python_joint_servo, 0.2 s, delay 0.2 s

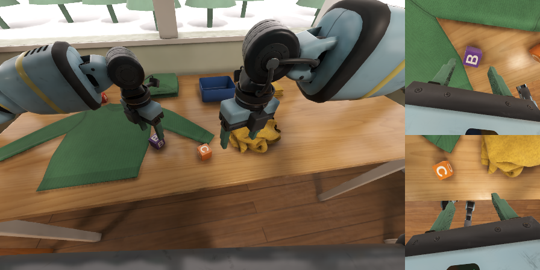R joints 138 32 -92 113 -75 91 -119, 441 -104 139, -1 0 -100, 33 -94 0, 77. L joints 128 36 -91 100 94 -91 31, 528 162 81, 0 0 -100, -54 -84 0, 68. Torso joints 324. Base. Head -1 50. Camera 218 -2 421, 65 -2 -76, -2 -100 0
right.servo_j([2.410, 0.557, -1.605, 1.972, -1.311, 1.583, -2.068])
right.gripper.move(0.077)
left.servo_j([2.227, 0.629, -1.594, 1.738, 1.645, -1.586, 0.539])
left.gripper.move(0.068)
torso.move(0.324)
base.move(0.000, 0.000, 0.000)
head.move(-0.024, 0.866)

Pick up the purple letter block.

right.servo_j([2.364, 0.476, -1.620, 1.892, -1.358, 1.562, -2.178])
right.gripper.move(0.068)
left.servo_j([2.150, 0.623, -1.622, 1.728, 1.572, -1.527, 0.507])
